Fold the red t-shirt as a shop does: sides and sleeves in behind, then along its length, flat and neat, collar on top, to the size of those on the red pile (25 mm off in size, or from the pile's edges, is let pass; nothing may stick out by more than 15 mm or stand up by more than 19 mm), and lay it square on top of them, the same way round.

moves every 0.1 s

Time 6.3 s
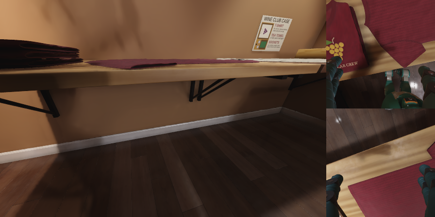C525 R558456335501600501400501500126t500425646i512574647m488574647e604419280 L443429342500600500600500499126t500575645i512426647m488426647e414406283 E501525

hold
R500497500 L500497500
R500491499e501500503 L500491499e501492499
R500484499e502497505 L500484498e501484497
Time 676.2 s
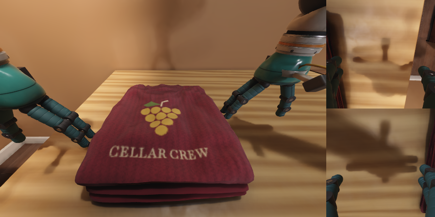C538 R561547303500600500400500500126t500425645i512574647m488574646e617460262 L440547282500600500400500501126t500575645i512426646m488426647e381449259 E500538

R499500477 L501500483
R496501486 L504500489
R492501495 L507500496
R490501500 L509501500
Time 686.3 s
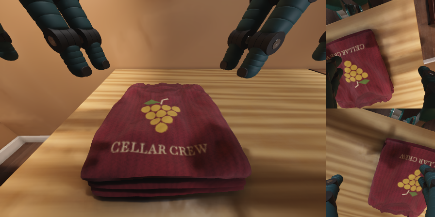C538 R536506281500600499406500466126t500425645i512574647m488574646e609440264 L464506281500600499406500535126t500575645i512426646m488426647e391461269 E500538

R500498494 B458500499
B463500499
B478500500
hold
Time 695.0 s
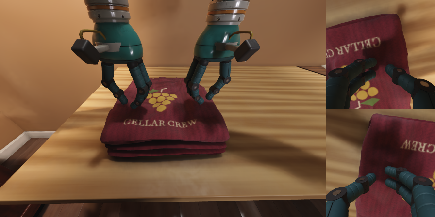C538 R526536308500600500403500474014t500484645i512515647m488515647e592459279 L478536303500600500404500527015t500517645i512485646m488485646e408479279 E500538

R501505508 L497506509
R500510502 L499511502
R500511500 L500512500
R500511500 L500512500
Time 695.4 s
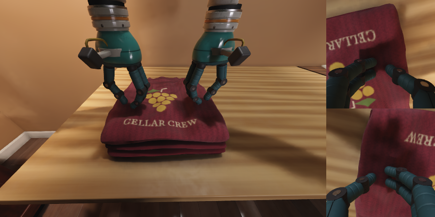C538 R526539311500600500403500474014t500484645i512515647m488515647e591461280 L477539306500600500404500527015t500517645i512485646m488485646e408480278 E500538

R500510501 L500513501
R500510501 L500512501
R500510501 L500512500
R500509500 L500510500
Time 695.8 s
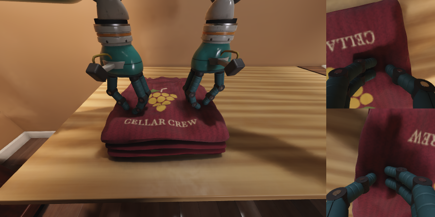C538 R526544311500600500403500474014t500484645i512515647m488515647e591464280 L477544306500600500404500527015t500517645i512485646m488485646e409483278 E500538

Ri500501500
L499502500t500499500i500499501
hold
R500497500 L500497500m500500501
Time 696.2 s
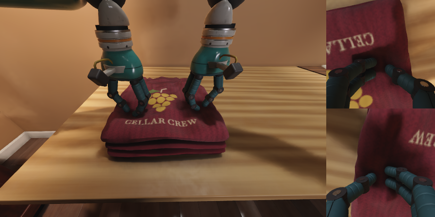C538 R526545311500600500403500474014t500484645i512515647m488515647e591465280 L477546306500600500404500527014t500516645i512485647m488485646e409484278 E500538

R500491500 L500490500
R500485500 L500484501i500499500
R500483500 L500482500t500501500
R500483501 L500482500
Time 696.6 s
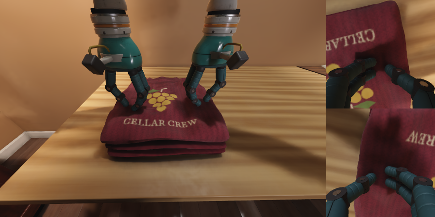C538 R526539311500600500403500474014t500484645i512515647m488515647e591462280 L477540306500600500404500527014t500516645i512484647m488485647e408481278 E500538

R500484500 L500482500
R500487500 L500485500
R500493500 Li500501500
L500499500
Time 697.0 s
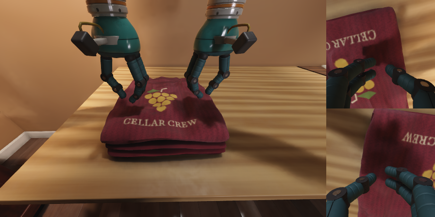C538 R526534311500600500403500474014t500484645i512515647m488515647e592459280 L477534306500600500404500527015t500517645i512484647m488485647e408478279 E500538

hold
hold
R500498499t500492500i500508500m500508500 L500498500t500507500i500492500m500493499
R501496499t500483500i500516500m500516500 L498496499t500516500i500484500m500484499
R502495498t500476500i500523500m500524500 L497495499t500523500i500476500m500476500
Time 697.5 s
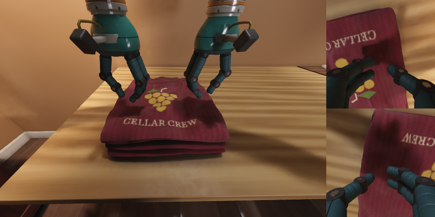C538 R526533311500600500403500474026t500478645i512521647m488521647e592458279 L477533306500600500404500527026t500522646i512479647m488480646e408478279 E500538

R502495498t500473500i500527500m500527500 L497494499t500527500i500473500m500472500
R502494498t500472500i500529500m500529500 L497494499t500528500i500472500m500471500
R503493498500499501500t500470500i500529500m500529500 L497493499500501500500t500528500i500472500m500472500
R503493497t500471499i500529499m500529499 L497493499t500528499i500471499m500472499
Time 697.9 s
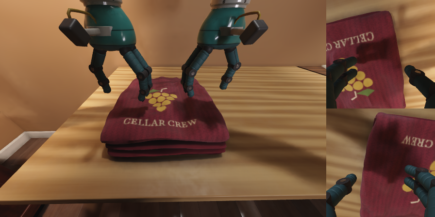C538 R527530310500600500404500474092t500445646i512554648m488554648e594457279 L476531305500600500404500527091t500555646i512447648m488447647e406476278 E500538

R502492497500499500500t500483500m500519499 L496492499500501500500t500518500i500482500m500483500
R503492497t500492500m500511499 L495492498t500509500i500488499m500488499
R503491497500499500500t500496500 L495492498500501500500t500505500
R503491497i500501500 L496491499
